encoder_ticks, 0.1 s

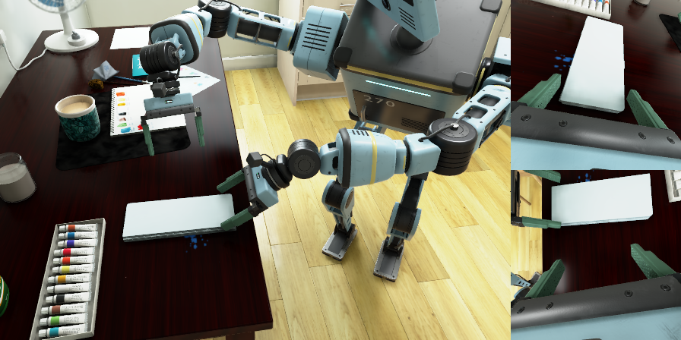R joints -15 116 55 84 -58 63 -35, 628 -411 849, 37 38 -85, 72 -70 0, 110. L joints 127 -10 -93 53 -107 32 20, 689 -239 783, 50 -67 -56, -80 -60 0, 110. Torso joints 198. Camera 1241 142 1452, -67 -37 -65, -48 88 0
1882,3362,2678,3006,1391,2765,1653,110,3492,1929,990,2656,826,2411,2278,110,198

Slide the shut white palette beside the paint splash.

1882,3362,2678,3007,1391,2765,1653,110,3526,1968,1000,2730,815,2442,2321,110,198
